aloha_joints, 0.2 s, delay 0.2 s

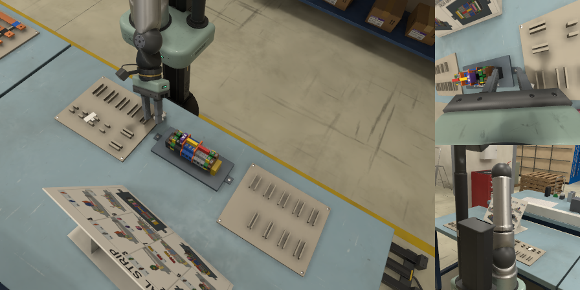R joints -51 19 -13 131 -55 -3 -75, 424 311 90, 43 33 -84, -7 -92 -40, 40. Torso joints 477. Base. Camera 811 676 840, -48 -18 -86, -52 85 12
[-0.887, 0.331, -0.222, 2.280, -0.954, -0.060, -1.312, 0.36, 0.477, 0.000, 0.000, 0.000]

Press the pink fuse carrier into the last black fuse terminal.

[-0.785, 0.257, -0.032, 2.349, -0.709, 0.368, -1.074, 0.36, 0.477, 0.000, 0.000, 0.000]
